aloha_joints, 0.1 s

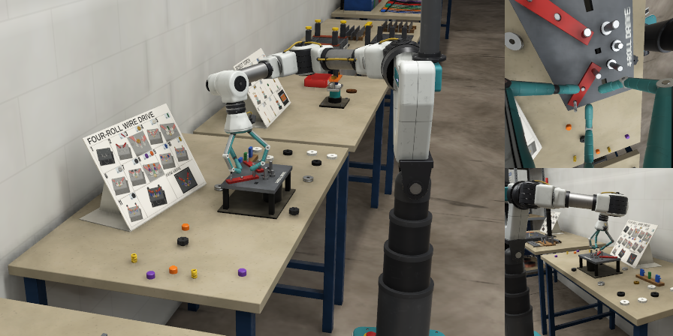R joints 82 44 -88 93 -86 84 105, 497 -118 101, -13 15 -98, -53 83 20, 36, tips 0 -25 168, 21 12 168, -21 12 167. Torso joints 366. Base. Camera 264 1995 927, 9 -93 -35, -100 -10 -1
[1.432, 0.772, -1.531, 1.627, -1.503, 1.473, 1.838, 0.21, 0.000, -0.025, 0.168, 0.021, 0.012, 0.168, -0.021, 0.012, 0.167, 0.366, 0.000, 0.000, 0.000]

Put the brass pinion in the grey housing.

[1.481, 0.775, -1.503, 1.639, -1.463, 1.534, 1.855, 0.21, 0.000, -0.024, 0.168, 0.021, 0.012, 0.168, -0.020, 0.012, 0.167, 0.366, 0.000, 0.000, 0.000]
